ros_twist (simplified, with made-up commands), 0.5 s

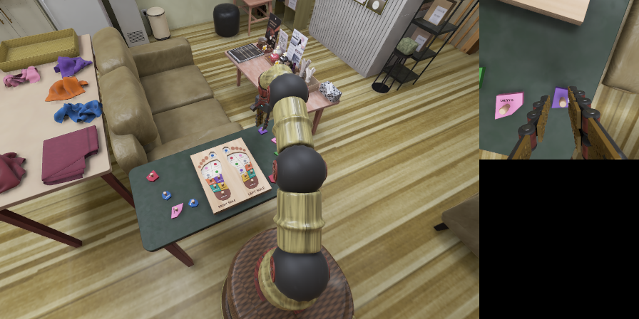R 700 -375 83, -1 0 -100, 97 23 -1, 27. Base. Camera 43 150 967, 48 -28 -83, -50 -87 0

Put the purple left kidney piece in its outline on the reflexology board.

twist: {linear: {x: 0.015, y: -0.031, z: -0.020}, angular: {x: 0.00, y: 0.00, z: -0.05}}
gripper: {position: 0.027}
cmd_vel: {linear: {x: 0.000, y: 0.000}, angular: {z: 0.000}}
